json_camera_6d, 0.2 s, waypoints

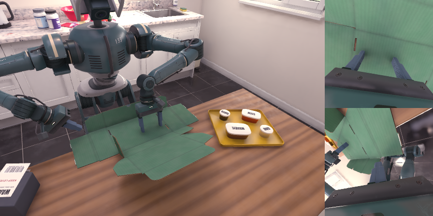R -351 82 813, 57 39 72, -74 63 25, 0. L -49 83 882, 9 90 42, -87 28 -40, 78. Base. Camera 1473, 3 -79 -61
{"right": {"position": [-0.351, 0.082, 0.813], "rotation": [0.354, 0.673, -0.649, -0.739, 0.627, 0.248], "gripper": 0.000}, "left": {"position": [-0.049, 0.083, 0.882], "rotation": [0.481, 0.333, -0.811, -0.872, 0.277, -0.404], "gripper": 0.078}, "base": [0.000, 0.000, 0.000]}

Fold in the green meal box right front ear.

{"right": {"position": [-0.370, 0.066, 0.841], "rotation": [0.356, 0.678, -0.643, -0.740, 0.625, 0.249], "gripper": 0.000}, "left": {"position": [-0.050, 0.090, 0.888], "rotation": [0.487, 0.341, -0.804, -0.869, 0.286, -0.405], "gripper": 0.079}, "base": [0.000, 0.000, 0.000]}
